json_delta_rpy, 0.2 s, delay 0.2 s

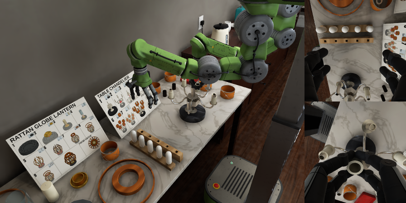R 339 125 272, 1 -2 -100, 88 48 0, 0, tips 19 -6 145, 18 7 145, -18 7 145, -18 -6 146. L 442 450 327, 0 0 -100, 100 -5 0, 100, tips 18 58 147, 18 -58 147, -18 -58 147, -18 58 147. Base. Camera -178 1033 923, 56 -58 -58, -75 -65 -8

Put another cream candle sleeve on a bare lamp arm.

{"right": {"position": {"x": 2.8, "y": 21.9, "z": -4.3}, "rotation": {"roll": -0.3, "pitch": 0.2, "yaw": 2.1}}}
